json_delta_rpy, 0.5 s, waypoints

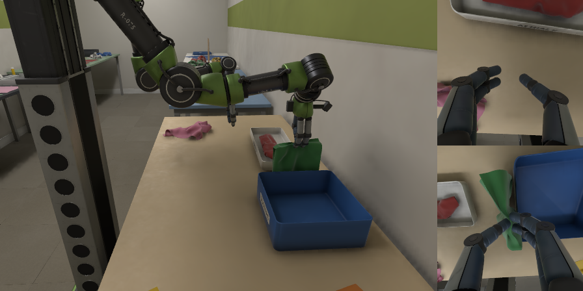R 641 -143 183, 2 0 -100, 0 -100 0, 0, tips 0 -8 145, 12 7 147, -12 9 147. L 473 252 121, 9 0 -100, 0 -100 0, 30, tips 0 24 146, 12 -23 147, -12 -23 147. Base. Camera 352 -929 524, 5 91 -40, 100 -5 0

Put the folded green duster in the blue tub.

{"right": {"position": {"x": 7.4, "y": -151.4, "z": -105.8}, "rotation": {"roll": 0.2, "pitch": -3.5, "yaw": 0.0}, "thumb": {"thumb_x": 0.0, "thumb_y": 28.6, "thumb_z": -17.5}, "index": {"index_x": 0.0, "index_y": -23.1, "index_z": -12.5}, "middle": {"middle_x": 0.0, "middle_y": -23.3, "middle_z": -12.0}}, "left": {"position": {"x": 0.0, "y": -0.2, "z": 0.0}, "thumb": {"thumb_x": 0.0, "thumb_y": -0.1, "thumb_z": 0.0}, "index": {"index_x": 0.0, "index_y": -0.1, "index_z": 0.1}, "middle": {"middle_x": 0.0, "middle_y": -0.1, "middle_z": 0.1}}, "base": {"forward": -0.1, "left": 0.1, "turn_left": 0.0}}
